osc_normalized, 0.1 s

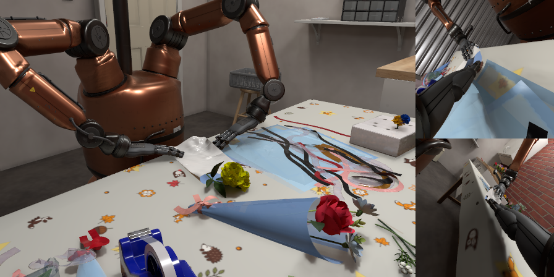R 345 -176 713, 17 32 -93, 44 82 36, 24, tips 47 87 62, 23 120 81, 4 129 86, -14 121 82. L 451 58 732, -2 -9 -100, 31 95 -9, 25, tips 46 -87 62, 22 -120 82, 4 -129 86, -15 -121 82. Camera 1054 -745 1148, -62 70 -35, 74 67 1

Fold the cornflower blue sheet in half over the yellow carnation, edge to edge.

[0.000, 0.000, 0.000, 0.000, 0.000, 0.000, 0.40, 0.000, 0.000, 0.000, 0.000, 0.000, 0.000, 0.000, 0.000, 0.000, 0.000, 0.000, 0.000, 0.000, 0.000, 0.000, 0.000, 0.000, 0.000, 0.43, 0.000, 0.000, 0.000, 0.000, 0.000, 0.000, 0.000, 0.000, 0.000, 0.000, 0.000, 0.000]
